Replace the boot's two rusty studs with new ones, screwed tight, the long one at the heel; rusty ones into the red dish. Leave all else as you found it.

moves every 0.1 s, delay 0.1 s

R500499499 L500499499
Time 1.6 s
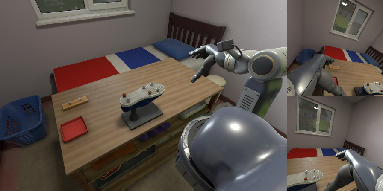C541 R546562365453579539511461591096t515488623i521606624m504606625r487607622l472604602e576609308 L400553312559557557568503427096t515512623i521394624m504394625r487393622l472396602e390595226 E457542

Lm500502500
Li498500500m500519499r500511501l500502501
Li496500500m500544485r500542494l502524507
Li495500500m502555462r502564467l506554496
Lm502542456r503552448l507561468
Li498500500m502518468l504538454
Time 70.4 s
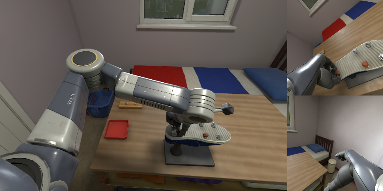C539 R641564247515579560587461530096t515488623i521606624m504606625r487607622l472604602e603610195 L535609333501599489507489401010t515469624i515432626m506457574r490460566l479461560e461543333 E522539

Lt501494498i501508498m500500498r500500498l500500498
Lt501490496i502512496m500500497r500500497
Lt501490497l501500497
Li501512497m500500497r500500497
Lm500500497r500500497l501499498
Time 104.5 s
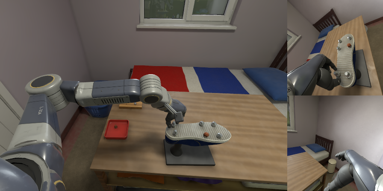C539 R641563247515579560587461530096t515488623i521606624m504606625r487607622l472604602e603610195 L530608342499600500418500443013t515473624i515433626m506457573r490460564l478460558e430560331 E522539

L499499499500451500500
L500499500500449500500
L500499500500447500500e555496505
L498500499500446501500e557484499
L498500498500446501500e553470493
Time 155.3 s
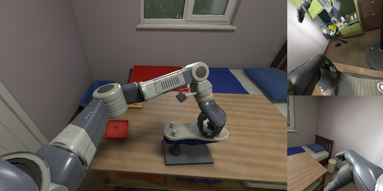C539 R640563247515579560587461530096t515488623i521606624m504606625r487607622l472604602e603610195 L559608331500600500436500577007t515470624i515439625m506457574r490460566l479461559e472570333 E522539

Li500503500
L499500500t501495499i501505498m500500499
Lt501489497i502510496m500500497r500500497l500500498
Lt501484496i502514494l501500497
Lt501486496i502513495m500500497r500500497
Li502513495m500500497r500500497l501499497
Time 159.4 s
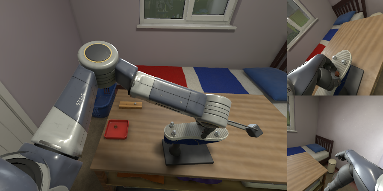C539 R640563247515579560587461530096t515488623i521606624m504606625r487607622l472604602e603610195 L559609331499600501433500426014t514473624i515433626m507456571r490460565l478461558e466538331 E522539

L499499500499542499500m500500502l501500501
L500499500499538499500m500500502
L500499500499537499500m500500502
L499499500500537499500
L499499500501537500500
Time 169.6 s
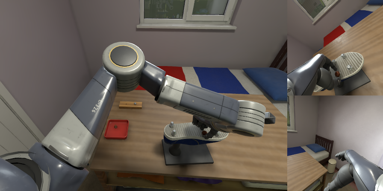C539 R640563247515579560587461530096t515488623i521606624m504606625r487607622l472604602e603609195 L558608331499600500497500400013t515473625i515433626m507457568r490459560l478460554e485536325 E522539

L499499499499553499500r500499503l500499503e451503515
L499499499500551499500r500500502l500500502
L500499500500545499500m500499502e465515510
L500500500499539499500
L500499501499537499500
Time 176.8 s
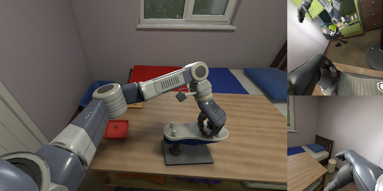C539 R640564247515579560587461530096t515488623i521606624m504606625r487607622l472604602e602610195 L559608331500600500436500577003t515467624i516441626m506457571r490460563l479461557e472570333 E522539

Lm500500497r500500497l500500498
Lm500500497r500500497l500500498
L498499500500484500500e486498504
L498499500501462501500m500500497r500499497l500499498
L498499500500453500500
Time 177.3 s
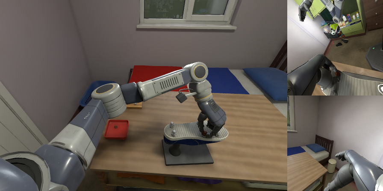C539 R640564247515579560587461530096t515488623i521606624m504606625r487607622l472604602e602610195 L559608331500600500429500571003t515467625i516441625m507456567r490460559l479460553e469569334 E522539

L498499500500453499500m500500497l500499498e469487504
L498499500500456499500
L498499500500458500500t502486496m500499498r499499499l500499499
L498500500500460500500
L498499500500460500500e506484500
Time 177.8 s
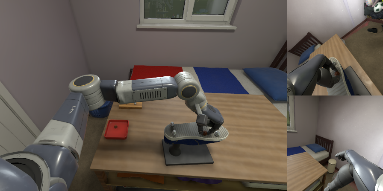C539 R640563247515579560587461530096t515488623i521606624m504606625r487607622l472604602e603610195 L559608331500600500400500493003t514467624i516440626m507456564r490459557l478459551e455562336 E522539

L498499500500458500500r500498499
L498500500500456500500
L498500499500452500500e536487495
L499500499500448500500
L499499500500447500500e550493487
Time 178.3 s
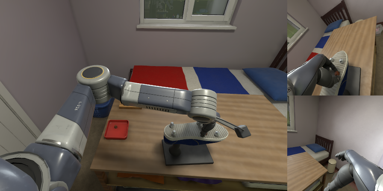C539 R640564247515579560587461530096t515488623i521606624m504606625r487607622l472604602e602610195 L559608331500600500444500417004t515466625i516440626m507455563r490457556l478458551e471554334 E522539

L498499500500447500500
L498499499500446500500e550502480
L498500499500446501500e546491476
L498501499500447501500e544480471
L498500499501452501500t502490497i502510497e536481471
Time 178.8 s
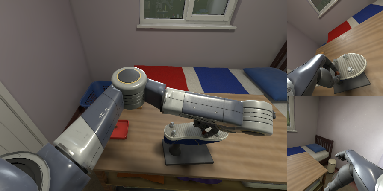C539 R640564247515579560587461530096t515488623i521606624m504606625r487607622l472604602e602610195 L558608331500600499541500409004t514467625i516441625m507455563r490457556l478458551e496549322 E522539

L498499499500472500500t500497499i500503499e520488482
Lt500501500i500499500
Lt500502500i500498500e502494497
L498499500500506500500t500503500i500497500
L499499500501526500500t500504500i499496500m500500501e486487507
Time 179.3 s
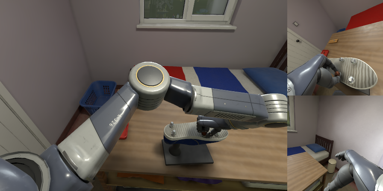C539 R640563247515579560587461530096t515488623i521606624m504606625r487607622l472604602e602610195 L558608331500600499570500429007t515469625i516439626m507455563r490457556l478458551e501545317 E522539

L499499500500544499500t500505500i499495500m500499504r500501502l500501501
L498499500500552499500t500503500m500501504r500502506l501502505
L499499500500553500500m500501507r500502505l500502504
L499499500500553500500m500501504r500502504e456493518
L499500499500553500500m499499504r500502503l501501503
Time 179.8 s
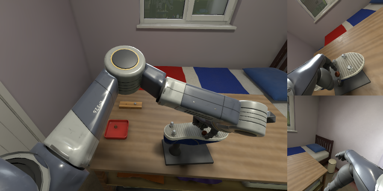C539 R640563247515579560587461530096t515488623i521606624m504606625r487607622l472604602e603610195 L558608331500600500501500400014t514474625i515433626m507456568r490459560l478460555e485538325 E522539

L499500499499553499500m500500502r500501503l501501503e450502515
L499499499499551499500t501499500m500500502
L499498500500546499500m500500502r500500502l500500502
L500499500500540499500m500500502r500500502e473517507
L500499500500538499500
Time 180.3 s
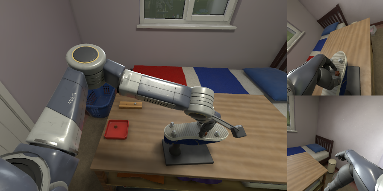C539 R640563247515579560587461530096t515488623i521606624m504606625r487607622l472604602e603610195 L559608331499600500418500443014t515473625i515433626m507456572r490461564l479462558e461541333 E522539

L500499500500537500500m500500502r500499501l500499501
L499500500500537500500
L499500500500538500500e503547505
L499500500500541500500e515554501
L498501499500545500500
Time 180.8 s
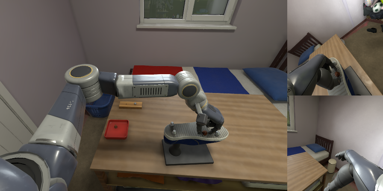C539 R641564247515579560587461530096t515488623i521606624m504606625r487607622l472604602e602610195 L559608331500600500400500510013t515473625i515433626m507456574r490460566l478461560e456558336 E522539

L498500499500549500500
L499499499501548499500t500494500i501506500
L499500498501531499500
Lt500494500i501507500
Lt500499500i501506500
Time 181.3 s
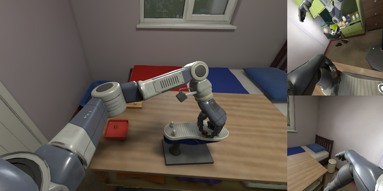C539 R640563247515579560587461530096t515488623i521606624m504606625r487607622l472604602e603609195 L559608331500600500436500577008t515470625i516437626m507456574r490460566l478461560e472569333 E522539

L498499500500499500500i500506500
Lt500494498i500505498m500500499
L499500500500495500500t501489497i501509496m500500497r500500498l501500498
L498500501501476500500t501484495i502513494r500500497
L498499500501458500500m500500497l501500497e463496507
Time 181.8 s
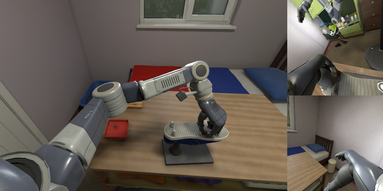C539 R640563247515579560587461530096t515488623i521606624m504606625r487607622l472604602e603609195 L559608331500600500431500573004t515468625i516441625m507456573r490460565l479461559e468569334 E522539

L498499500500453500500m500500497r500500497
L498499500500454499500m500500497r500500497l500500498
L499499500500456499500t502487496m500500497r500500497l500500498
L499499500500459500500e492475501
L499499500500460500500m500500497r500500497l500499498
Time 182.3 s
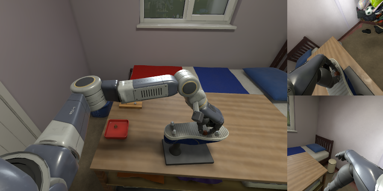C539 R641563247515579560587461530096t515488623i521606624m504606625r487607622l472604602e603609195 L559608331500600500400500504003t515466624i516440625m507456569r490460561l479461555e455563336 E522539

L498499500500459500500
L498499500500458499500m500500497r500499497l500499498
L499499500500455500500
L499499500500451500500m500500497l500499498
L499499500500447500500i502514496m500499498r499499499e547493490
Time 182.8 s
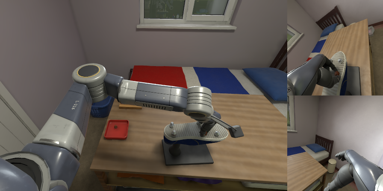C539 R640564247515579560587461530096t515488623i521606624m504606625r487607622l472604602e602610195 L559608331499600500427500432003t515466624i516440625m507456565r490459557l479459553e463554335 E522539

L498499500500446500500
L498499500500446500500e549501483
L498499499500447500500r500498499e548499479
L498500499500447501500e546488474
L498500499500447501500e542480470
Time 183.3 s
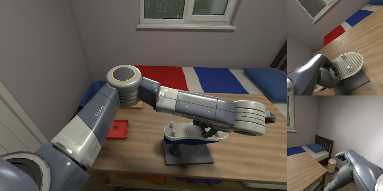C539 R640563247515579560587461530096t515488623i521606624m504606625r487607622l472604602e603609195 L558608331500600500528500404004t515467624i516441626m507455563r490458556l478458551e493550324 E522539

L498499499501457500500t501492498i501507498e533482473
L499499499501479499500t500499500i500501500r500501500
Lt500501500i500499500e505495495
Lt501503500i500498500
L498499499499510500500t501504500i500497500e497490500
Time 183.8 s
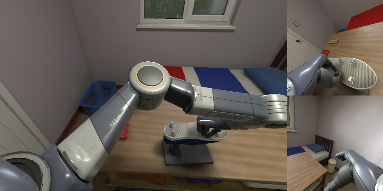C539 R640564247515579560587461530096t515488623i521606624m504606625r487607622l472604602e602610195 L558608331500600500570500429006t514468625i515440626m507455563r490458556l478458551e501544317 E522539

L499499500499529500500t500506500i499493500m500500502r500501502l500501501
L499499500500543500500t500504500m500502504l500501503
L498499500500547500500t500501499i500497499m500502507r500501506
L498499500500547499500t500499500m499500505r500501504l501501506
L499500500500547499500m499500504e460491516
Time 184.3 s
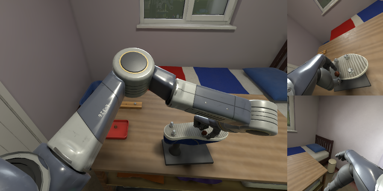C539 R640563247515579560587461530096t515488623i521606624m504606625r487607622l472604602e602610195 L558608331499600500521500402014t515474625i515433626m507456567r490459559l478460554e490538323 E522539

L499500499500547500500m500499503r500500502
L499499499500547500500m500500502r500500502l500500502
L499499499500547499500m500500502r500500502e457506513
L499499500499546499500m500500502r500500502
L499499500499544500500r500500502e467516509
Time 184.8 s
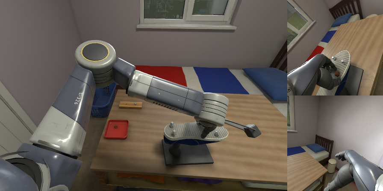C539 R640564247515579560587461530096t515488623i521606624m504606625r487607622l472604602e602610195 L559608331499600500436500423013t515473625i515433625m506456572r490460563l478460559e467537331 E522539

L499500500500540499500m500500502r500500502l501501501
L500499500500537499500
L499499500500525499500
L499500500500511499500e498507501
hold
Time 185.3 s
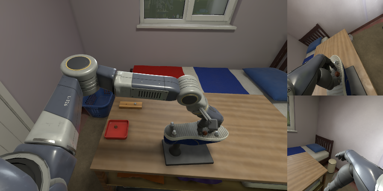C539 R641564247515579560587461530096t515488623i521606624m504606625r487607622l472604602e603610195 L559608331500600500402500481013t515473625i515433625m506456574r490460566l479461560e455548334 E522539

Lt500497499
Lt500494499i500504500
L498499500t500494500
hold
Lt500502500i500504500
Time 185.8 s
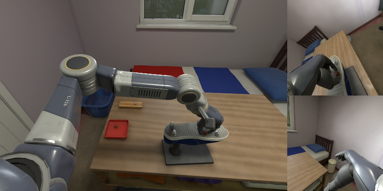C539 R641563247515579560587461530096t515488623i521606624m504606625r487607622l472604602e603609195 L559608331500600500401500484007t515468624i516436625m506456574r490460566l479461560e455547334 E522539

hold
Li500504500
Lt500499500i500501500
Lt501494499i501504499m500500499l500500499
Lt501489497i501508497m500500497r500500497l500500497
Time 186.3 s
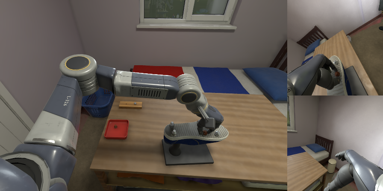C539 R641563247515579560587461530096t515488623i521606624m504606625r487607622l472604602e603609195 L559607331500600500401500484007t515470624i516439625m506456574r490460566l479461560e455547334 E522539

Lt501487496i502512496l501500497
Lt501489497m500500497r500500497
Lt501489497m500500497r500500497l501499497
Lm500500497
Lm500500497r500500497
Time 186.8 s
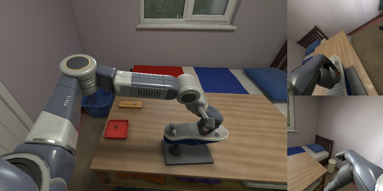C539 R640563247515579560587461530096t515488623i521606624m504606625r487607622l472604602e603609195 L559608331500600500401500483004t515467624i516440625m507456570r490460561l480460555e455547334 E522539

Lm500500497r500500497l500500498
L499499499500489500500
L498499499500474501500m500500497r500499497l500500498e509490498
L498499499500465501500e514496499
L499499499500459500500m500500497l500499498
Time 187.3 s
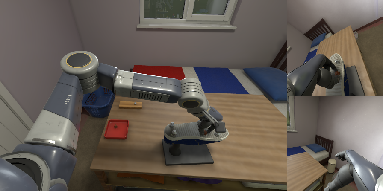C539 R641563247515579560587461530096t515488623i521606624m504606625r487607622l472604602e603610195 L559608331499600500409499459004t515467624i516440625m507456566r491459558l479460553e457545334 E522539

L499498499500455500500
L498498499501451500500m500499498r499499499
L499498500501448500500e548493487
L499497500500447500500r499498499l500499500
L498497499500447500500e549502481
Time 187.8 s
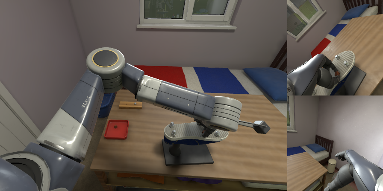C539 R640564247515579560587461530096t515488623i521606624m504606625r487607622l472604602e602610195 L559607331501600500485500401004t515467624i516441625m507455563r490458556l479459551e480541329 E522539

L498499498500461501500
L498499498500482501500
hold
L498500500
hold
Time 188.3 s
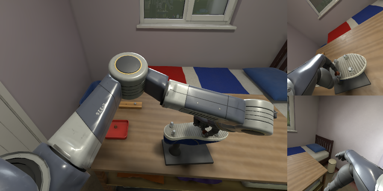C539 R640563247515579560587461530096t515488623i521606624m504606625r487607622l472604602e602610195 L558607331500600500521500402004t515467624i516441625m507455563r490457556l478458551e489542325 E522539

hold
L499498499
L498491500
L494483501
L482482506501500500500
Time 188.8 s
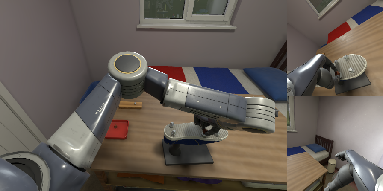C539 R640564247515579560587461530096t515488623i521606624m504606625r487607622l472604602e602610195 L558603331500600500520500402004t515467624i516441625m507455563r490457556l478458551e488541325 E522539

L470485512502501500500e471487509
L459490517502501500500e461486511
L453495519503501499500e454489511
L452498520503501499500t503489496e452492509
L452499520503501500500e452493505
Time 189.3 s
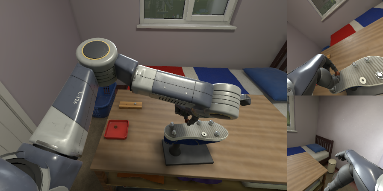C539 R640564247515579560587461530096t515488623i521606624m504606625r487607622l472604602e603610195 L539599340501600504519504402004t515467624i516441625m507455563r490457556l478458551e472535329 E522539

L451500520503501501500
L451501520504501501500e449508503
L452502520504501500500e448517502
L452506520504501500500e448519498
L454513520504501500500e450519494
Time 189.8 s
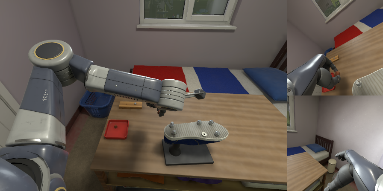C539 R641563247515579560587461530096t515488623i521606624m504606625r487607622l472604602e603610195 L513600351500599511517511402004t516467623i516441625m507455563r490457556l478458551e444537331 E522539

L456520518504501500500e452527492
L459527516504501500500
L462532515504501500500
L464534515504501500500
L465535515503501499500e469516483
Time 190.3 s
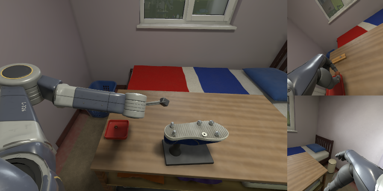C539 R641564247515579560587461530096t515488623i521606624m504606625r487607622l472604602e603610195 L489616362501598519514518403004t516467623i516441625m507455563r490457556l478458551e415552324 E522539

L465535514503501499500t500489497e474513483
L465534514503501500500
L469532512503501500500
L474530510503501500500
L482525507e492514492
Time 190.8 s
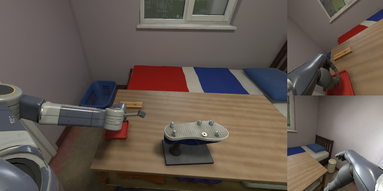C539 R641563247515579560587461530096t515488623i521606624m504606625r487607622l472604602e603610195 L472634370502597524512523403004t515467624i516441625m507455563r490457556l478458551e403561315 E522539

L490519504501500500500e497510497
L496509501e499506499
Le500501500
hold
L500500499
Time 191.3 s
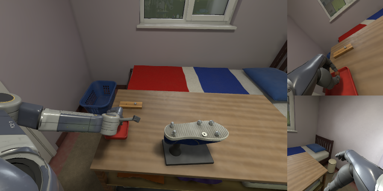C539 R641564247515579560587461530096t515488623i521606624m504606625r487607622l472604602e603610195 L469640371502597524512524404004t515467624i516441625m507455563r490457556l478458551e402563314 E522539

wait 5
L500499499
hold
hold
hold
L499507499
